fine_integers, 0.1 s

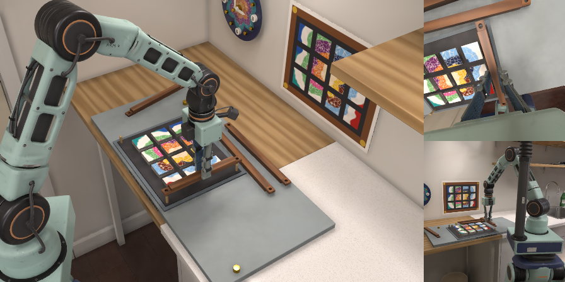R 431 256 91, 0 0 -100, 42 -91 0, 19. Base. Camera 324 -676 1000, 11 75 -65, 99 -14 0
43077,25551,9109,30667,6692,21,1874,0,0,0

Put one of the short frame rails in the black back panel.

43071,25508,8475,30687,6693,34,920,-1,2,0
